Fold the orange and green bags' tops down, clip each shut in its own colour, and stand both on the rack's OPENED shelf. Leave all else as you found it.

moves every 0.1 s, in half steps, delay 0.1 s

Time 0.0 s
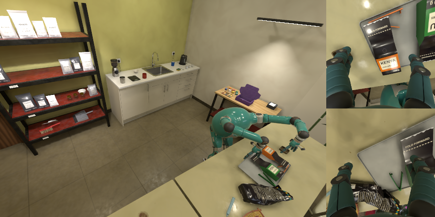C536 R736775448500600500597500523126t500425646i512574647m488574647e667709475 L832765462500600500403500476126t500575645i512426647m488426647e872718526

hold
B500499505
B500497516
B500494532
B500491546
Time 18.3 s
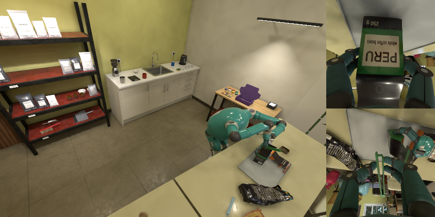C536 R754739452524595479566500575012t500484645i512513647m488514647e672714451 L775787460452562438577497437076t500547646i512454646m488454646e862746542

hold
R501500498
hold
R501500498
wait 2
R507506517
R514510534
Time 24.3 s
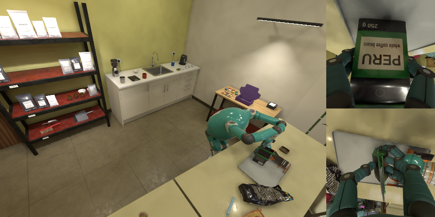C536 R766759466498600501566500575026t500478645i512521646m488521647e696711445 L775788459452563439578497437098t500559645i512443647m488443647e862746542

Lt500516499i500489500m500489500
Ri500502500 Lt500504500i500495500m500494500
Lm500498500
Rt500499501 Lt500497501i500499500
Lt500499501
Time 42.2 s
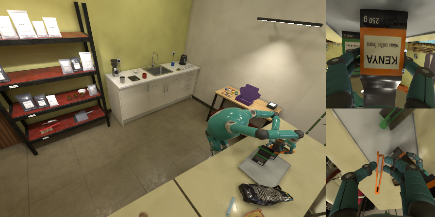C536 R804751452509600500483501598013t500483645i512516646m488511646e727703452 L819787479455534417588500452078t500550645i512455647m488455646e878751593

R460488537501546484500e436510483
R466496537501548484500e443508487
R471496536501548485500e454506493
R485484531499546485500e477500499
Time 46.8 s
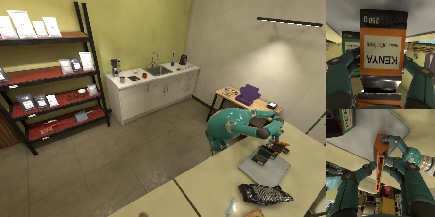C536 R808754483524595482535509593013t500483645i512516646m488511646e730702454 L819787479455534417588500452078t500550645i512455647m488455646e878751592

R506512496507500515500
R505512498507500515500
R503512497509500516500
R503510497509500516500
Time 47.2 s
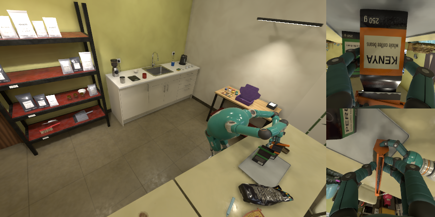C536 R809756482512598487534508594013t500483645i512516646m488511646e735704455 L819787479455534417588500452078t500550645i512455647m488455646e878751592

R503510497508500513500
R503506499504500508500
hold
hold
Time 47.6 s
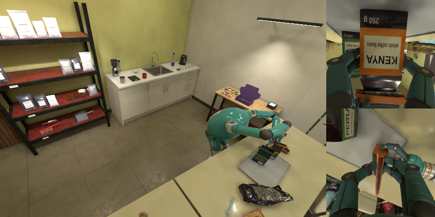C536 R809758482504600492534506594013t500483645i512516646m488511646e739706455 L819787479455534417588500452078t500550645i512455647m488455646e878751592

hold
Rt500511496i500492497m500491496
Rt500520491i500485494m500484493
Rt500526487i500481491m500479490
Rt500523488i500482492
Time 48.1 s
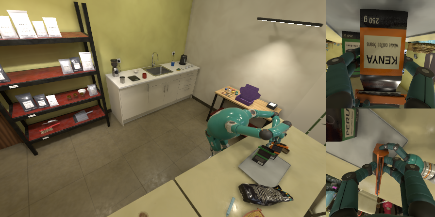C536 R809758482505600492534506594008t500486644i512513645m488509645e739706455 L819787479455534417588500452078t500550645i512455647m488455646e878751592

Ri500482492m500480490
Rt500523488
Rt500518491i500487494m500485493
Rt500506497i500495498m500495498
Rt500499500i500501500m500501500
Rt500498500i500502500m500502500
Rt500497500i500503500m500503500
Rt500496500i500504500m500504500
Rt500490500i500511501m500514500
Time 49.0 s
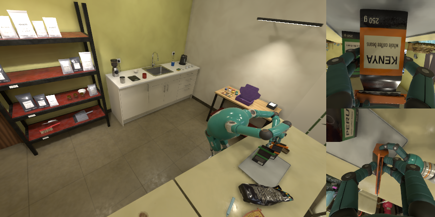C536 R809758482505600492534506594013t500483645i512515645m488511646e739706455 L819787479455534417588500453078t500550645i512455647m488455646e878751592

Rt500491501i500509502m500513501
hold
Ri500503501
Rm500502500
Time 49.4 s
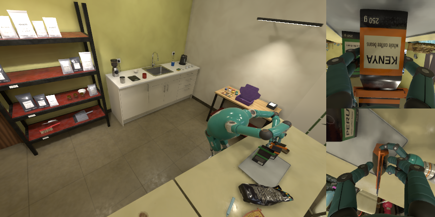C536 R809758482505600492534506594033t500474645i512524646m488524646e739706455 L819787479455534417588500452078t500550645i512455647m488455646e878751592

hold
Rm500501500
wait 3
R499478502t500491500i500509500m500508500
R499452504t500483500i500517500m500517500
R497436503t500476500i500524500m500524500
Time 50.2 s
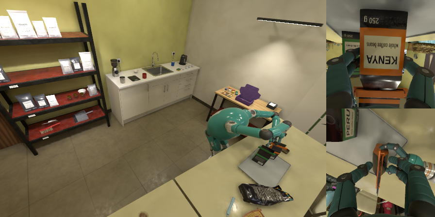C536 R809756482505600492534506594038t500472646i512527647m488527647e739705456 L819787479455534417588500452078t500550645i512455647m488455646e878751593

R497430497501498498500t500474500i500527500m500527500
R492434474498490493500t500475500i500527500m500527500e475478504
R486444447496480488500t500474499i500521500m500521500e455488489
R483462420496474482500t500483499e437508468
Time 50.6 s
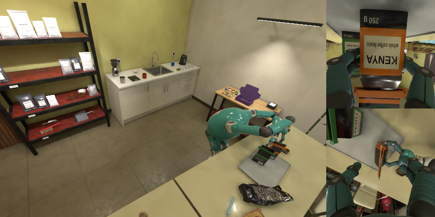C536 R808742480507599492531506595098t500442646i512557647m488557647e736700458 L819787479455534417588500452077t500550645i512455647m488455646e878751592

R480480404498468476500i500509499m500509499e424524455
R472490404499464472500
R463494411500460470500
R456496424500460470500
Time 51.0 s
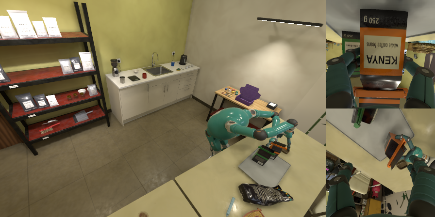C536 R804736461526596494509504600126t500425645i512573646m488573646e720705449 L819787479455534417588500452077t500550645i512455647m488455646e878751592

R453498433502460469500
R450500443506458470500
R446502448510458472500
R445504452512458472500
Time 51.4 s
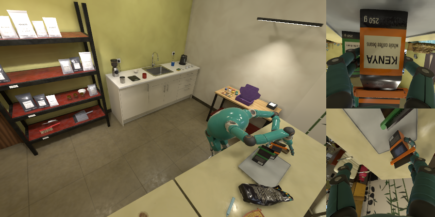C536 R794735447547588508479503598126t500425645i512574646m488574646e699716443 L819787479455534417588500452078t500550645i512455647m488455646e878751593

R444508453512458472500
R444522460513460475500
R443540468517462476500
R444564485516464478500
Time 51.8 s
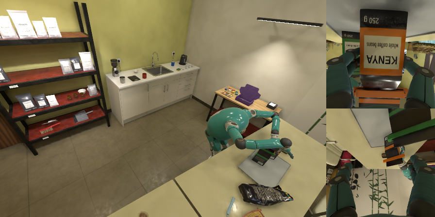C536 R782737437558575532450501587126t500425645i512574646m488574646e685725442 L819787479455534417588500452078t500550645i512455647m488455646e878751593

R448582499514470484500e449530512
R454590512511476487500e455520514
R460592518510480491500
R461592521509482492500
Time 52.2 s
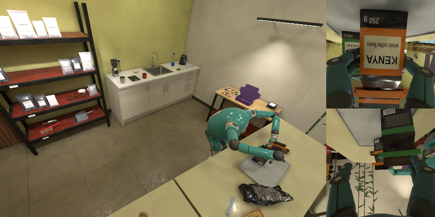C536 R771753437558562553432501574126t500425645i512574646m488574646e674732444 L819787479455534417588500452078t500550645i512455647m488455646e878751593

R464588519509484492500
R471570516506488494500
R479550512506490496500
R487528506
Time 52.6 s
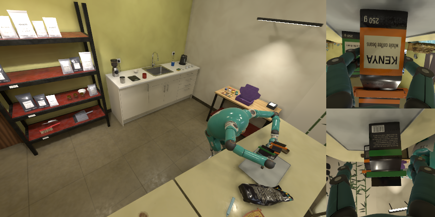C536 R763771441555555563425501566126t500425645i512574646m488574646e669736446 L819787479455534417588500452078t500550645i512455647m488455646e878751593

hold
hold
hold
hold
hold
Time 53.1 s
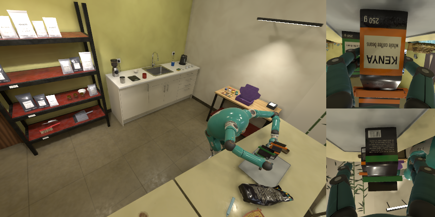C536 R761774442554554565423500564126t500425645i512574646m488574646e668737446 L819787479455534417588500452078t500550645i512455647m488455646e878751593

R513512517
R524524534501500503500
R531530540
R533530541
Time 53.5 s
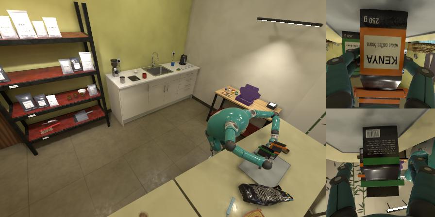C536 R765778447553554565423499564126t500425645i512574646m488574646e669738445 L819787479455534417588500452078t500550645i512455647m488455646e878751593

R531530538
R526528534
R523522527
R516516520
